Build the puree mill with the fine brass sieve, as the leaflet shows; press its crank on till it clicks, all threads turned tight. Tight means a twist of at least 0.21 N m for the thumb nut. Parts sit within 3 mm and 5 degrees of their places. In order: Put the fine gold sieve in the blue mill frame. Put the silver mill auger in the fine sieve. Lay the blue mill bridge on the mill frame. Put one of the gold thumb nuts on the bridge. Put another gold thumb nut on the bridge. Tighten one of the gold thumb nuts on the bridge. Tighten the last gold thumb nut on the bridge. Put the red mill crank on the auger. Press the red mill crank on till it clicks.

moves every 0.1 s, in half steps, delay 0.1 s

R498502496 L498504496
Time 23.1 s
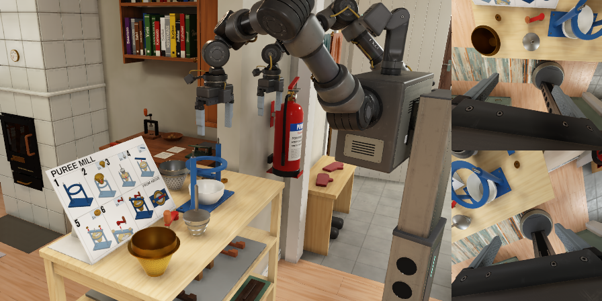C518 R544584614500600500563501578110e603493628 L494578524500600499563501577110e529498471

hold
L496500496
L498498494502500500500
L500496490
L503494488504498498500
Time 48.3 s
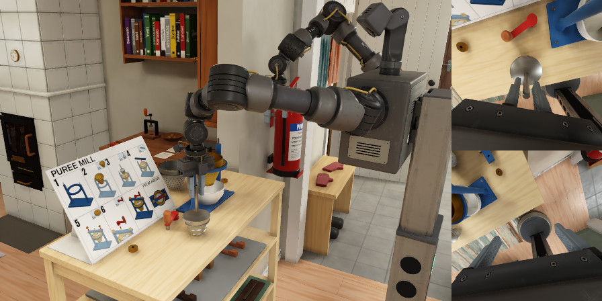C518 R552595630500600500569500572110e601497653 L478636539500600500583500556025e499543484

hold
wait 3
L498504498
hold
hold
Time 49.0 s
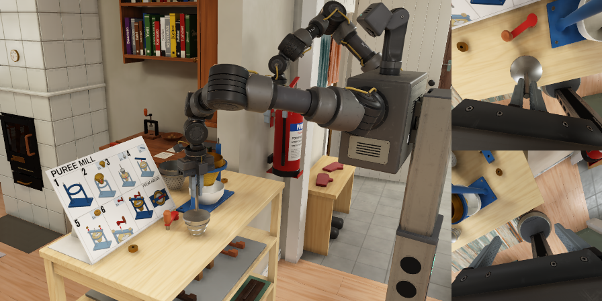C518 R552595630500600500569500572110e601497653 L478636539500600500583500556012e499543484

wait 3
L498478500
L498450506
L499416520
L502398532e510428545
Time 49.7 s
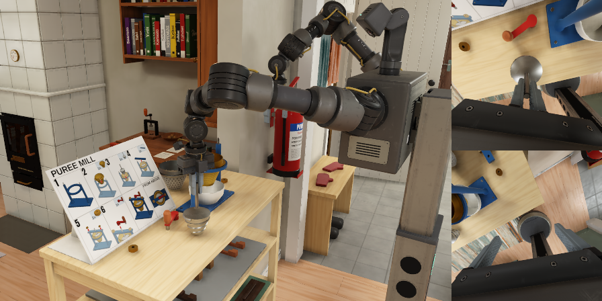C518 R552595630500600500569500572110e601497653 L478631539500600500583499556012e500539484

L504392544e511422555
L504392548e515418563
L502394548e523408569
L500394548e528406573
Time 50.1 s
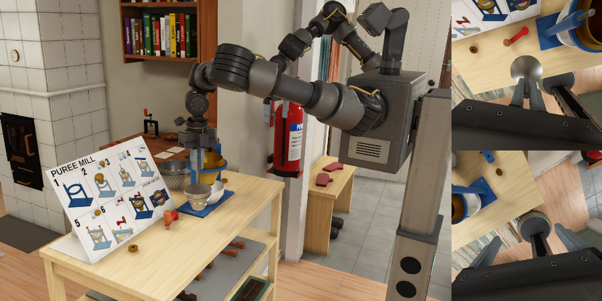C518 R552595630500600500569500572110e601497653 L479613546500600500583500556012e502530488

L502394546e536404578
L504392548e542408580
L504394548e546412582
L504396550e554412591
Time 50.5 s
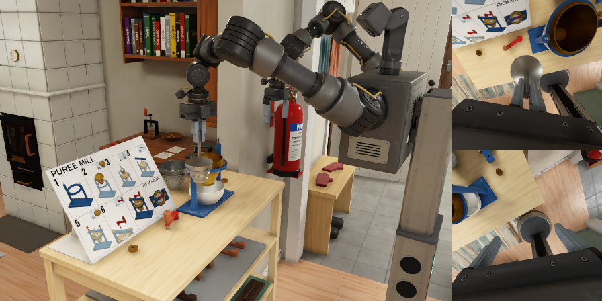C518 R552595630500600500569500572110e601497653 L480590557501600500583499556012e509511500

L503406562e555422605
L504422574e552440617
L505452594
L509480607
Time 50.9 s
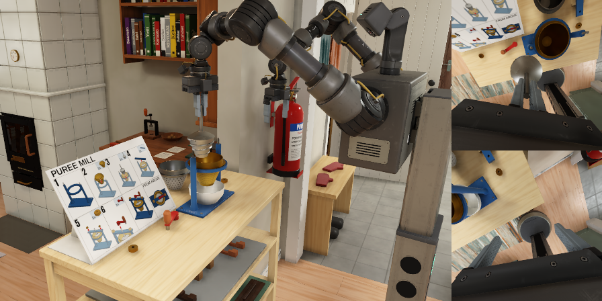C518 R552595630500600500569500572110e601497653 L481573569501600500583499556012e517501516

L508512613
L509530609
L507550592
L506558572
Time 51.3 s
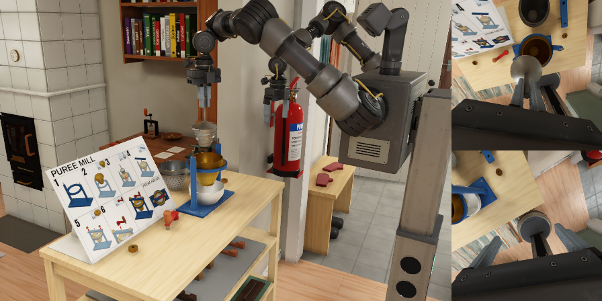C518 R552595630500600500569500572110e601497653 L483575590500600500583500556012e518506536

L504558544
L501548520
L500530502
L500516496
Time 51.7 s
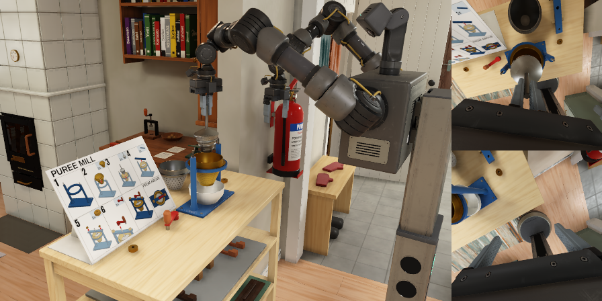C518 R552595630500600500569500572110e601497653 L484585599500600500583500556012e515512541

hold
hold
hold
hold
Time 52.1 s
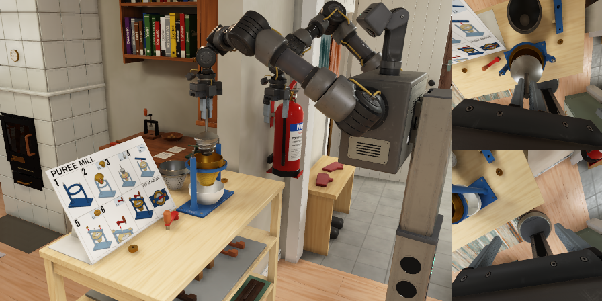C518 R552595630500600500569500572110e601497653 L484586599500600500583500556012e515512540

hold
L500498494
hold
hold
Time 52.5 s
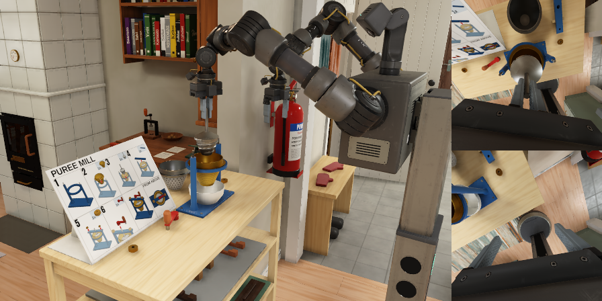C518 R552595630500600500569500572110e601497653 L484586599500600500583500556012e515512540

hold
hold
L500524496e511502529
L500550496e501516526
L498572496e493528526
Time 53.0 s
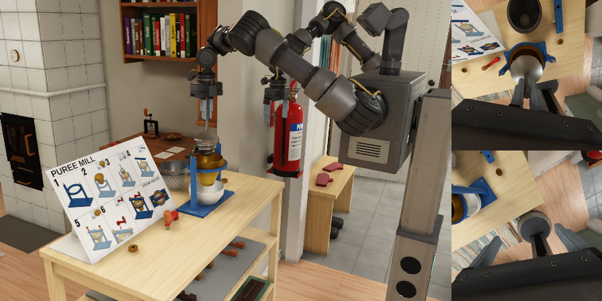C518 R552595630500600500569500572110e601497653 L484590599500600500583500556012e514513539

L498578498
L498576498
L500574498
L500558498
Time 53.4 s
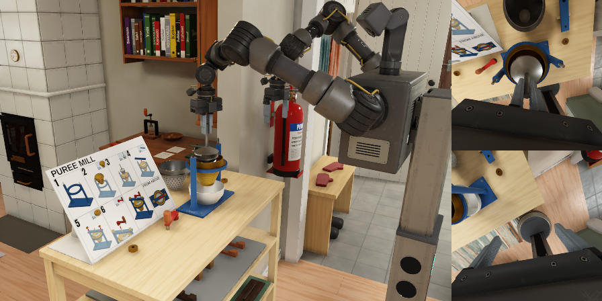C518 R552595630500600500569500572110e601497653 L484604599500600500583500556012e509521539

L500544498
L500534498
L500532496
L500532496
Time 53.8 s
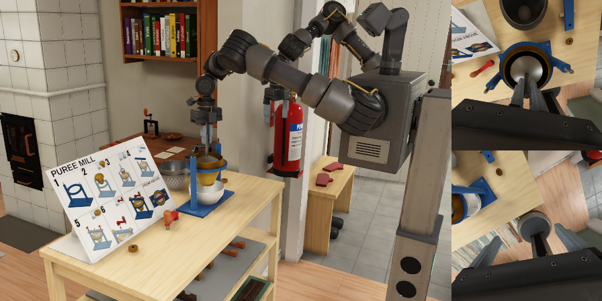C518 R552595630500600500569500572110e601497653 L484612599500600500583500556012e507526539

L498528496
L498520498
hold
hold
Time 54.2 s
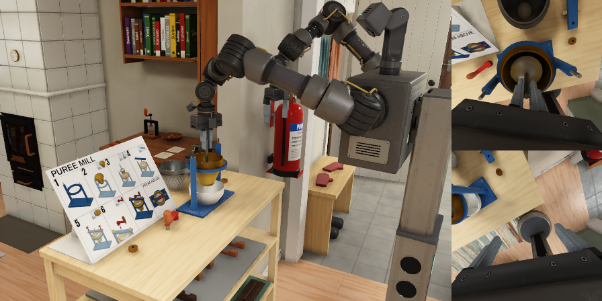C518 R552595630500600500569500572110e601497653 L484616599500600500583500556012e506528539

hold
L498502498500500500500
L498504498500500500524
hold
hold
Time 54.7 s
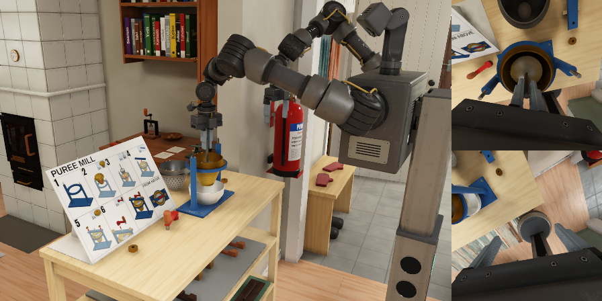C518 R552595630500600500569500572110e601497653 L484616599500600500583500556023e506528540

hold
hold
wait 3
L500486498
L500468498
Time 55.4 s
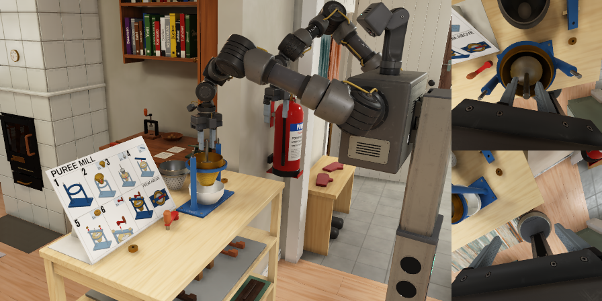C518 R552595630500600500569500572110e601497653 L484616599500600500583500556036e506528539

L498444498e533456530
L500434496
L498436496
L500452496
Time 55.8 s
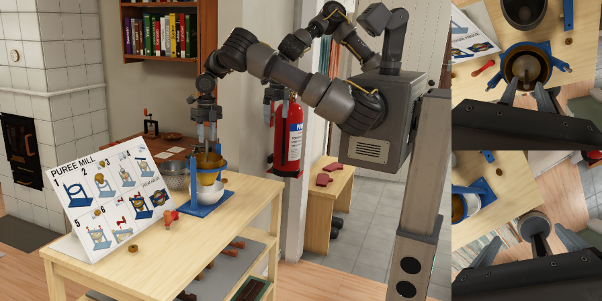C518 R552595630500600500569500572110e601497653 L484605599500600500583500556036e509520539

L498476498
L498492498
hold
hold
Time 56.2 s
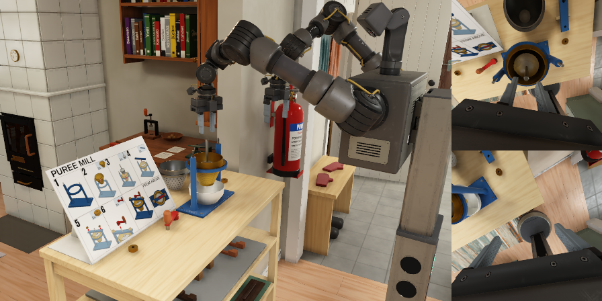C518 R552595630500600500569500572110e601497653 L484600599500600500583500556036e510519539

hold
B500500502
B500500507
B500500515
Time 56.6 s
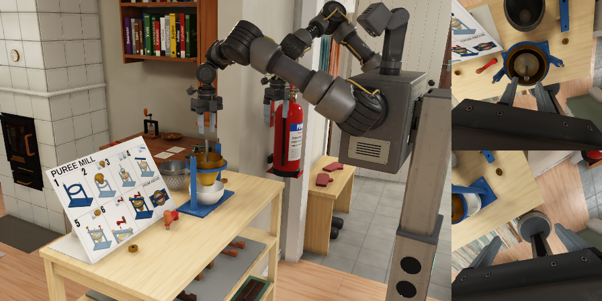C518 R552595630500600500569500573110e600497652 L484600598500600500583500556036e510519538

B500500524
L496502494 B500500533
L496502492 B500500541
R496500494 B500500548
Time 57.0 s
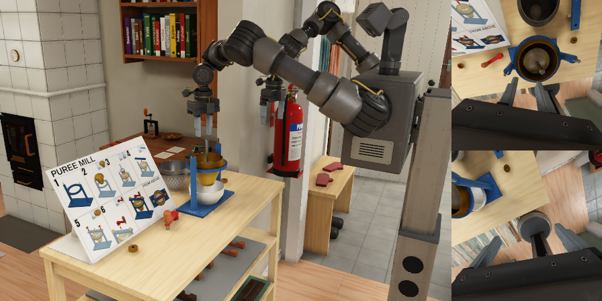C518 R545595622500600500562500578110e592497649 L481600584500600500577500563036e512519527

R496500496 B500500555
B500500561
R496502496 B500500567
L500502494 B500500573
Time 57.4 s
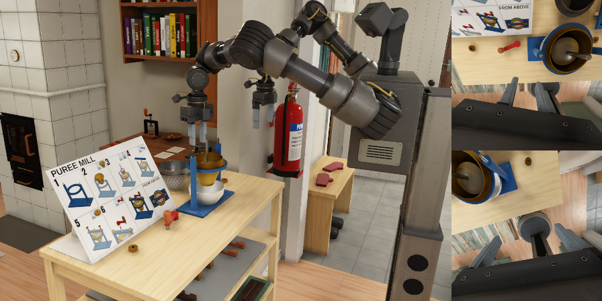C518 R535595605500600500548500588110e576497639 L478600557500600500566500576036e518519506

B500500576
L500502494 B500500581
B500500583
B500500586
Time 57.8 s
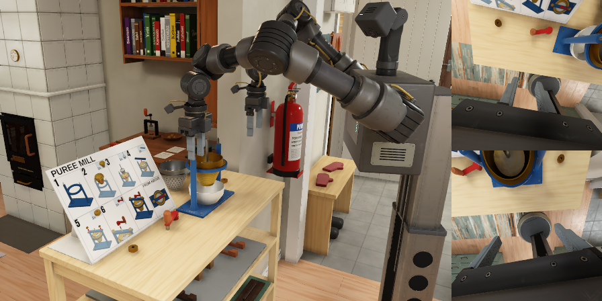C518 R526595580500600500527500596110e558497622 L481600520500600500547500588036e532519479

B500500587
B500500589
B500500588
B500500588
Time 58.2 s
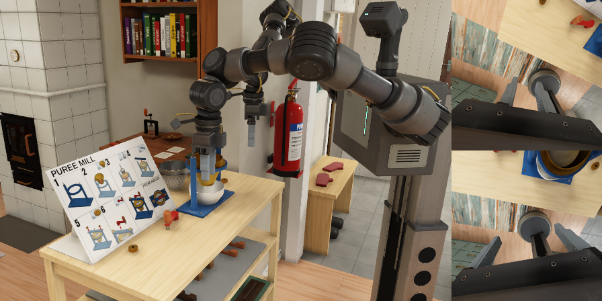C518 R523595554500600500506500600110e547497606 L492600486500600500527500596036e548519461

L490504507 B501500590
B500500584
R473512525498500496500 B500500579
B500500573
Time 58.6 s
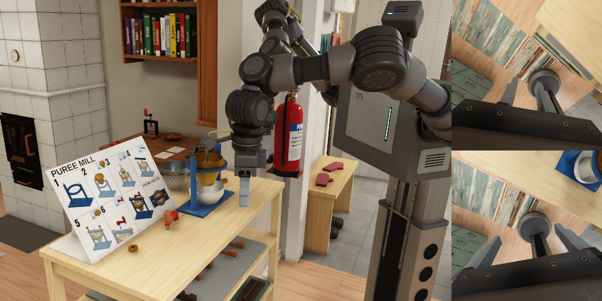C518 R526595524500600500478500598110e532499580 L515600450500600500500500600036e575520443

B500500570
L509502482 B500500566
B500500561
B500500552
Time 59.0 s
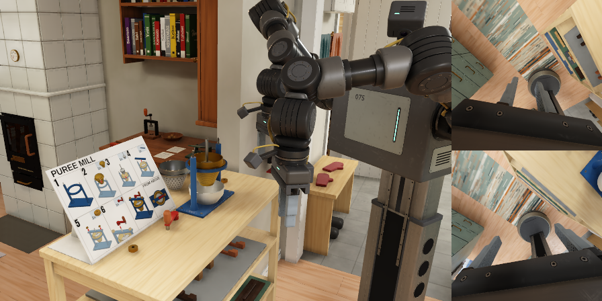C518 R536595501500600501460499592110e529499559 L539600426499600500481500598036e597520433

R488504509 L486502509 B499500544
B500500536
B500500529
R500502494 L498504492 B500500521
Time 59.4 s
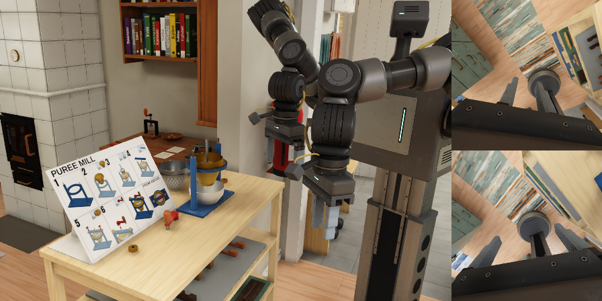C518 R541595492500600500450500587110e529498547 L552600418500600500470500595036e610520429

B500499513
L492504500 B502499506
B508499501
B519499499
